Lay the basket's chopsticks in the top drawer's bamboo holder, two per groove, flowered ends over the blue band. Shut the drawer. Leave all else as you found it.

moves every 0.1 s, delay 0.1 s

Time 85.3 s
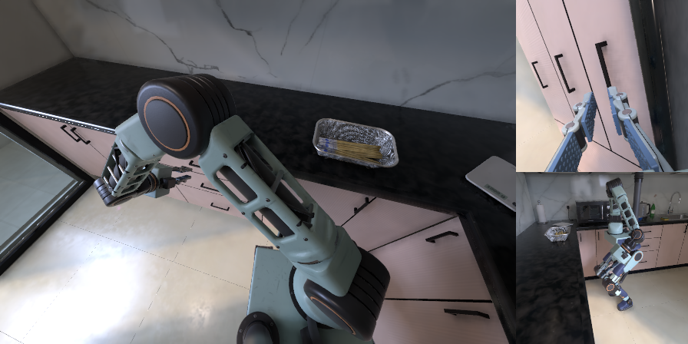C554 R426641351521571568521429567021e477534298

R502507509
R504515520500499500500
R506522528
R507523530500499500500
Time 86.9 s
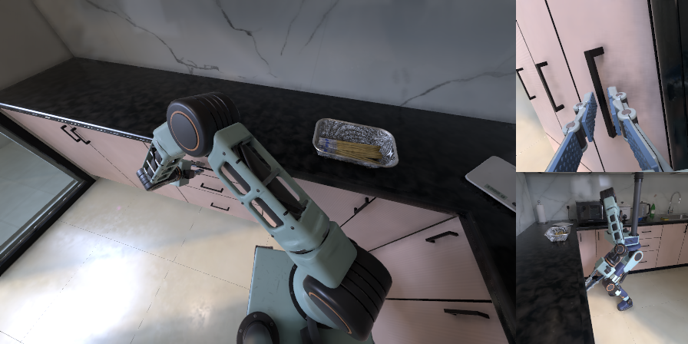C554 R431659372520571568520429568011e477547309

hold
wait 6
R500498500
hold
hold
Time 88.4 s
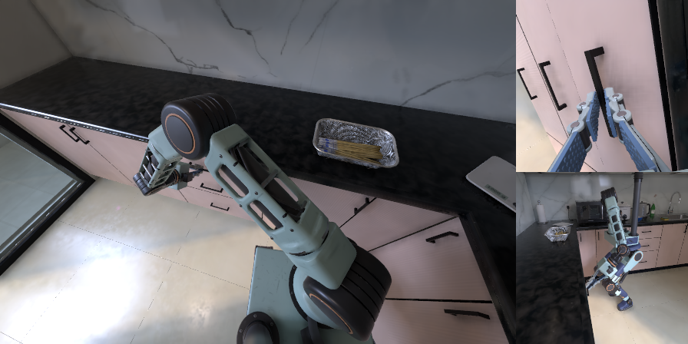C554 R429659364520570569520428567011e474546305

R481499436499502500500
R483499444500502499500
R485499451
R485500451
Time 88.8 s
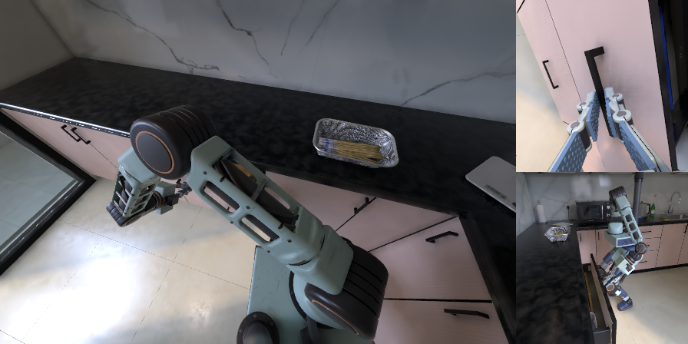C554 R422659341521570568520429567011e467546295

R484500449
R483500448
R483500448
R483500449
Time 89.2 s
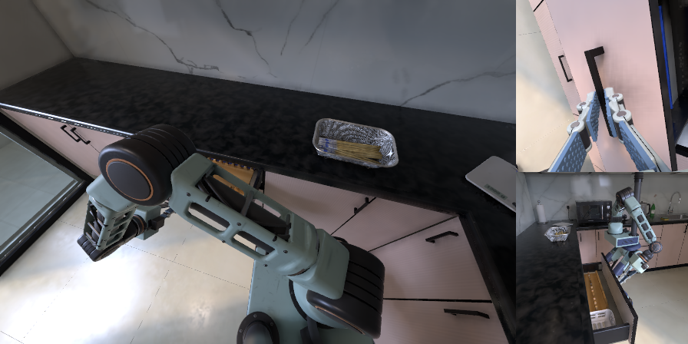C554 R415659320521570568520429567011e461548285

R483501449500500500500
R482501448
R482501448
R482501449499499501500
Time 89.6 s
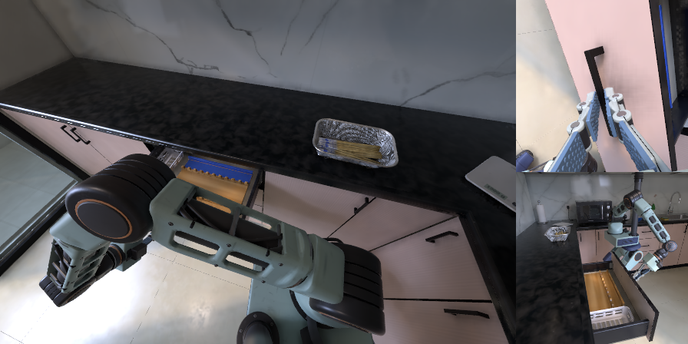C554 R409659300522570568520428567011e455552274

R483501449499498501500
R483502450499497501500
R484502452
R487502460
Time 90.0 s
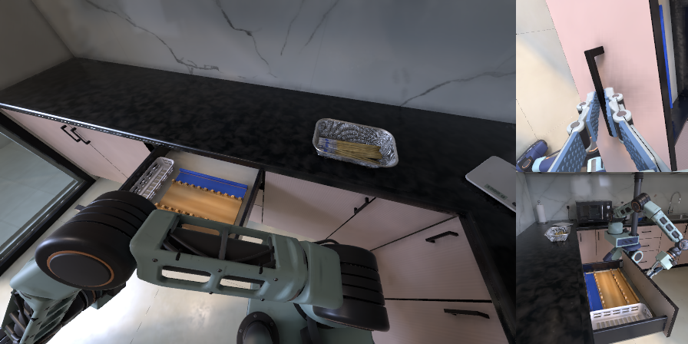C554 R403659279521570568520429567011e451557262

R490502471
R494502483499497500500
hold
hold
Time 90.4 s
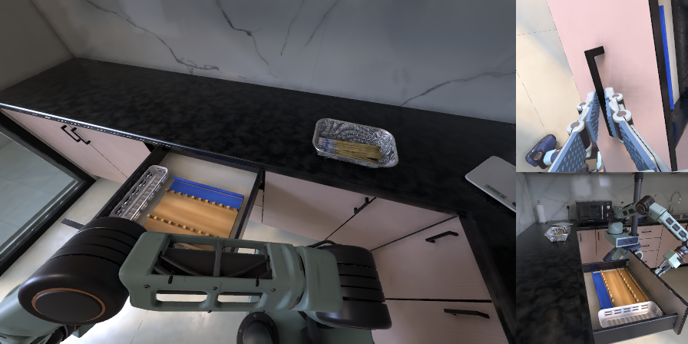C554 R400659271520571567521430568011e450559258

R499502499
hold
R500500500500500500500
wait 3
R500500500500500500510
hold
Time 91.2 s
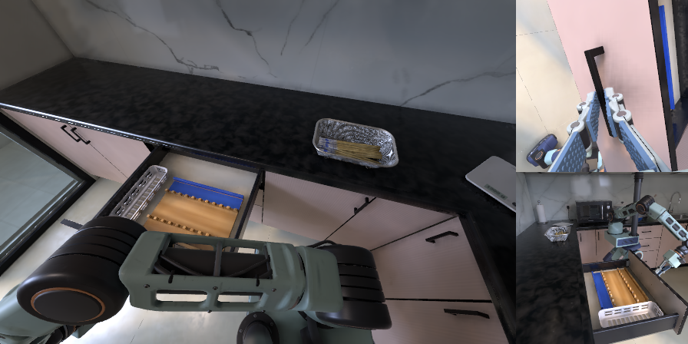C554 R400659271520571567521430568011e450559258

hold
hold
R499497496500499499500
R496488487500498499500
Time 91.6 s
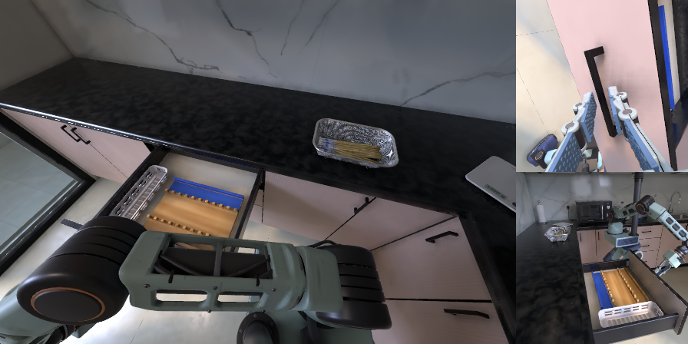C554 R400659271520571567521430568021e450559257

R497475481497498501500
R503459484490499503500
R511448492483501505500
R518443499478501506500
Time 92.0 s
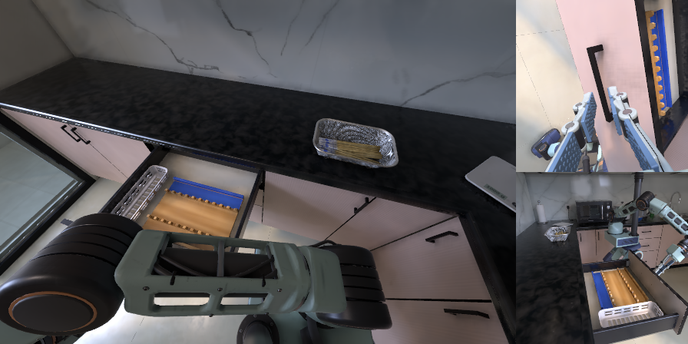C554 R401646264517578560521438575021e457543262

R525447510477501506492e552440549
R532457525480501505500
R538469537483501504500
R541480544487501503500
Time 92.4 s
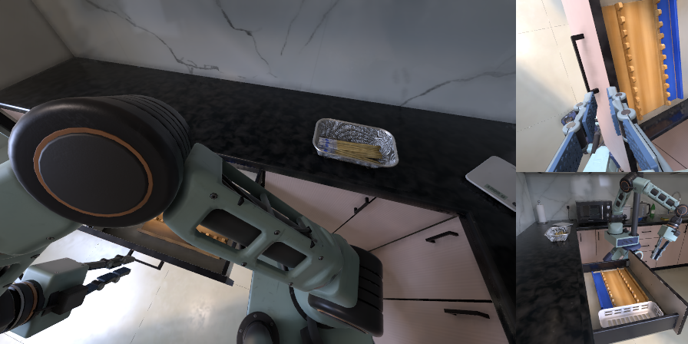C554 R412625271509594534526465590013e482519280

R542487548489501502500
R542490549490501501500
R541490549490501502500
R541490549491501502500e549486510
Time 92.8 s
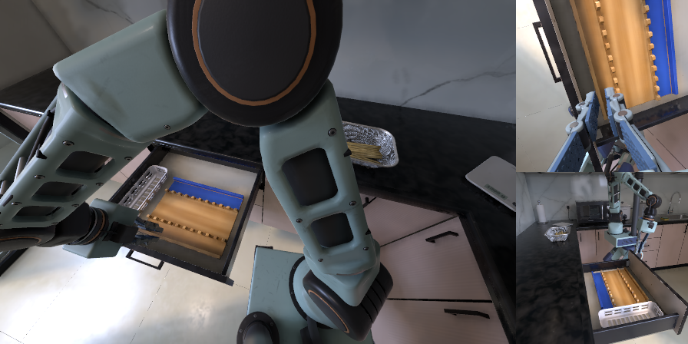C554 R431619291505598518527481594013e507508287

R541490549491501502500e544490508
R539491548491501502500
R534492541493500502500
R526494531495500501500
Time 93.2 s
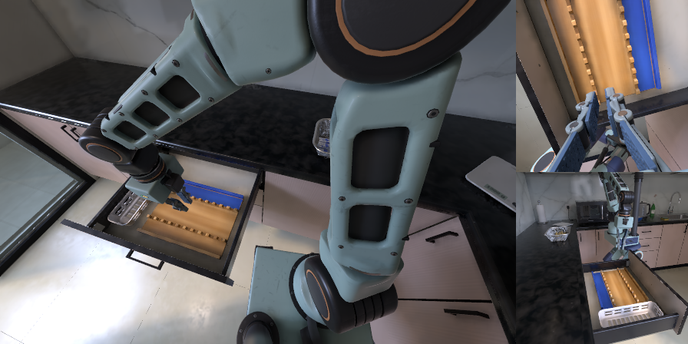C554 R448615311501600504529496596013e524505289

R516496519497500500500
R507498509
hold
hold
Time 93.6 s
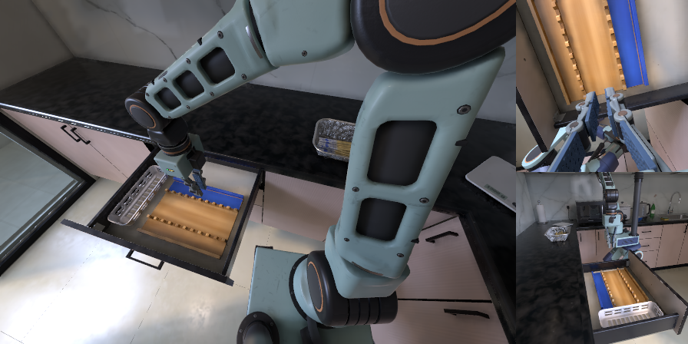C554 R454614318500600500529500596013e527505290

hold
hold
hold
R500501500
hold
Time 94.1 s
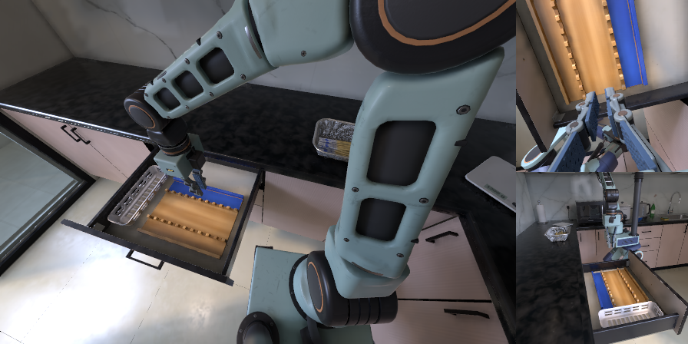C554 R454614318500600501529499596013e527505290

hold
hold
R502488500499500500518
R507480503
R523494510500501500500
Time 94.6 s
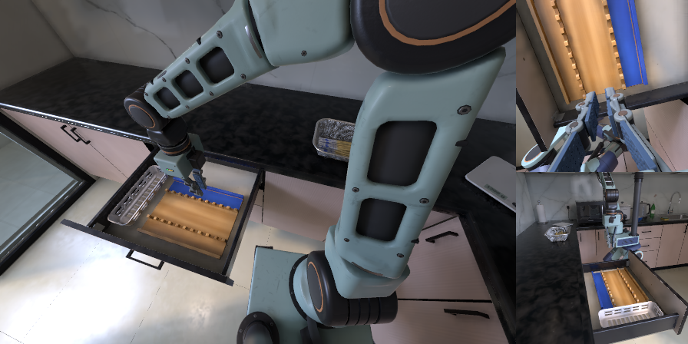C554 R455611319500600500529500596021e529504287

R539515519
R550517526
R553506531
R554497534500501500500
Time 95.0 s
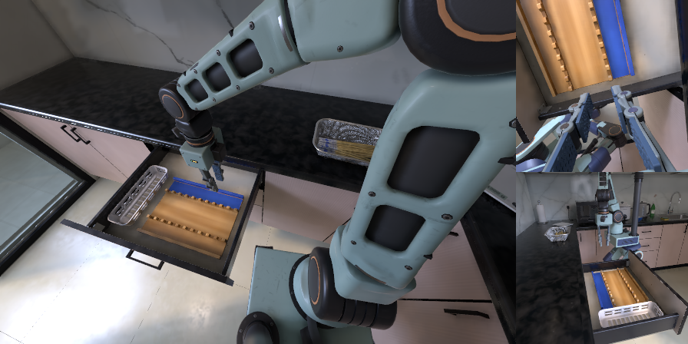C554 R472614327500600500529500596031e535501282

R555494535
R553491535
R553489535e516500498
R554489534e517502501
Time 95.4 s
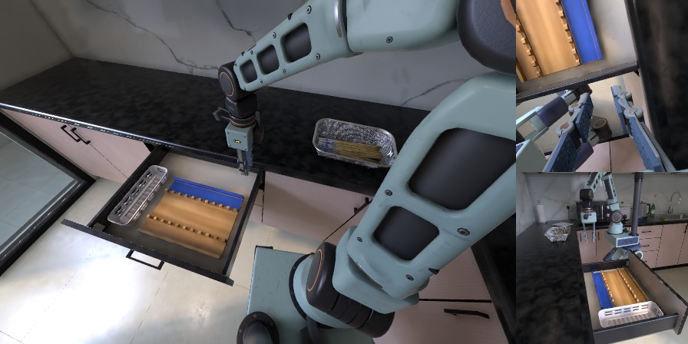C554 R496611342500600499530501595031e542501280

R554489533e517503503
R555488531501501499500e517503503
R556487529e518503504
R556488526e518505506
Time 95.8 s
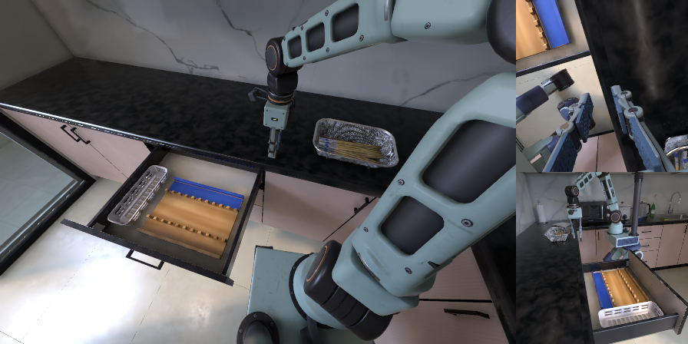C554 R520606356500600500531500595031e550502281

R557488525500500500500e518506507
R559487523e519507507
R560487521e520507506
R560487518501501499500e521508506
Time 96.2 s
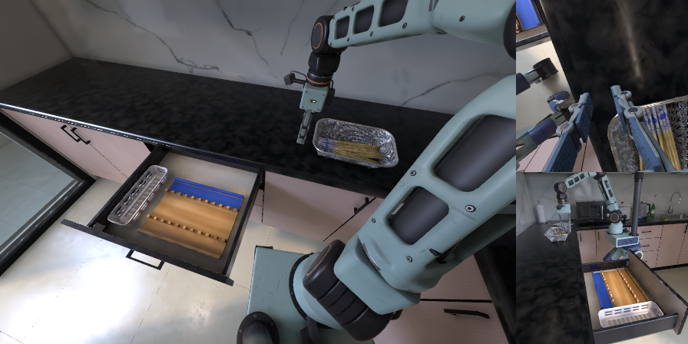C554 R545600366499600499531501595031e559505284

R560487516
R561488515500501499500
R561489515
R560494514
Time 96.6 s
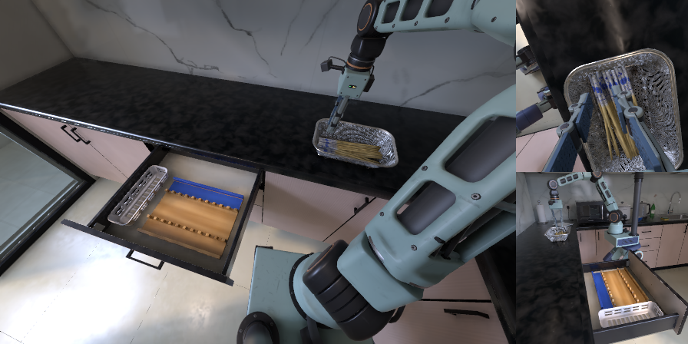C554 R572595373500600499532501595031e569510288

R556499512
R552504511
R547508510
R537509508
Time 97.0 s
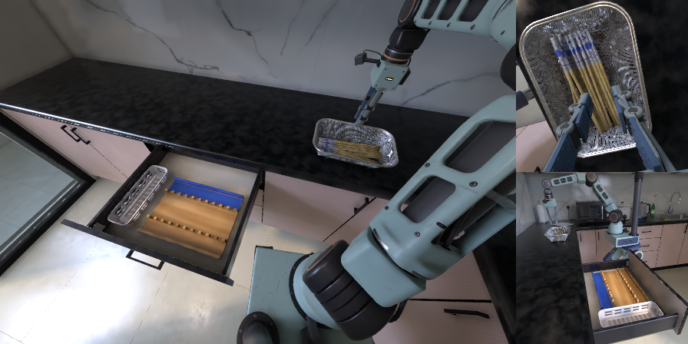C554 R595594378500600499532501595031e579518294

R527508505
R514505503501501499500
hold
R500500500500500500500
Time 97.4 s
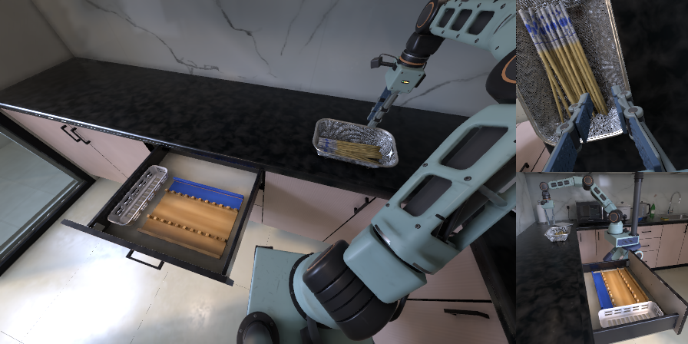C554 R605597380500600499533501594031e582522296

hold
hold
R490503494499499500500
R481508487498498500500
